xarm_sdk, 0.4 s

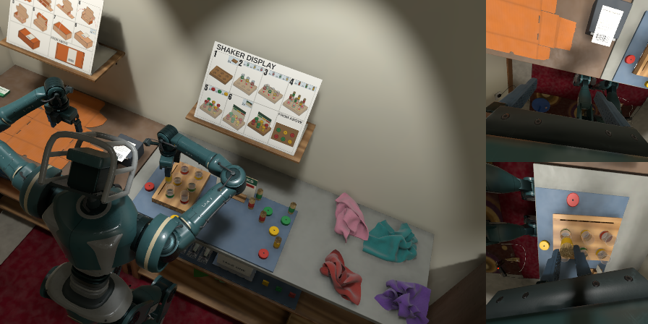R 408 -37 203, 0 0 -100, 95 32 0, 25. L 331 361 302, 0 0 -100, 0 -100 0, 110. Base. Camera -507 -572 1566, 62 16 -77, 39 -91 12
right.set_servo_cartesian([408.3, -36.8, 203.4, -179.8, -0.1, 108.6])
right.set_gripper_position(195)
left.set_servo_cartesian([331.5, 361.2, 302.5, 180.0, 0.0, 0.0])
left.set_gripper_position(850)
base.move(0.0, 0.0, 0.0)

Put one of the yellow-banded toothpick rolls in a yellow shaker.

right.set_servo_cartesian([468.2, -42.7, 185.4, -180.0, 0.0, 108.6])
right.set_gripper_position(152)
left.set_servo_cartesian([331.6, 361.2, 302.2, 180.0, 0.0, 0.0])
base.move(-0.2, -0.2, 0.0)
